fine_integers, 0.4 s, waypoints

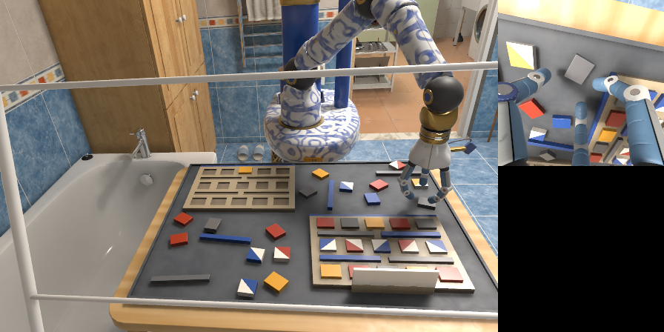R 487 289 55, -1 0 -100, 94 -33 -1, 54, tips 0 -52 147, 23 13 147, -23 13 146. Base. Camera 1232 -4 593, -84 -14 -52, -12 99 -8
48695,28949,5454,-25599,-18129,137,5409,0,-5245,14689,2289,1321,14651,-2255,1343,14630,0,0,0

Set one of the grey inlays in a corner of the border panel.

49334,30540,4709,-25606,-18071,10,5407,0,-5188,14695,2243,1284,14651,-2342,1301,14710,-10,19,1
